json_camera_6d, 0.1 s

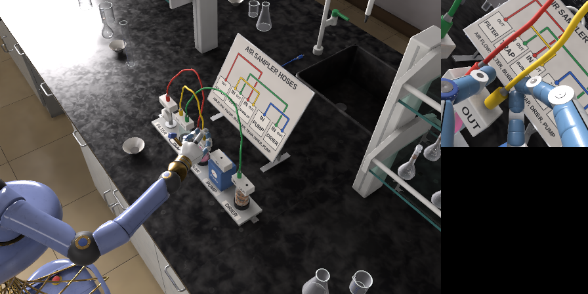R -57 -49 1547, 43 -65 63, 88 14 -45, 18, tips 0 -32 149, 7 5 147, -9 8 147. Base. Camera 2152, 0 -66 -76
{"arm": {"position": [-0.057, -0.049, 1.547], "rotation": [-0.209, -0.750, -0.628, 0.880, 0.135, -0.454], "gripper": 0.018, "thumb": [0.000, -0.032, 0.149], "index": [0.007, 0.005, 0.147], "middle": [-0.009, 0.008, 0.147]}, "base": [0.000, 0.000, 0.000]}

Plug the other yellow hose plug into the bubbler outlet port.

{"arm": {"position": [-0.057, -0.049, 1.547], "rotation": [-0.209, -0.750, -0.627, 0.880, 0.135, -0.455], "gripper": 0.015, "thumb": [0.000, -0.029, 0.147], "index": [0.007, 0.004, 0.147], "middle": [-0.007, 0.005, 0.146]}, "base": [0.000, 0.000, 0.000]}
